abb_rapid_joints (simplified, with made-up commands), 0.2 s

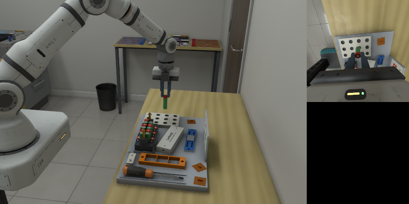R joints -46 46 81 0 53 136, 501 451 955, 0 0 -100, 100 0 0, 17. Torso joints 548. Base. Camera 613 -664 1440, -13 90 -42, 99 15 0
MoveAbsJ [-45.6,45.6,81.3,-0.1,53.1,135.5], v10, fine, tool0;
g_MoveTo 16.9;
Set_torso [548.2];
Set_base [0.0,0.0,0.0];

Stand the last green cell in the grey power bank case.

MoveAbsJ [-43.7,38.4,89.5,-0.2,52.3,133.6], v300, fine, tool0;
g_MoveTo 12.9;
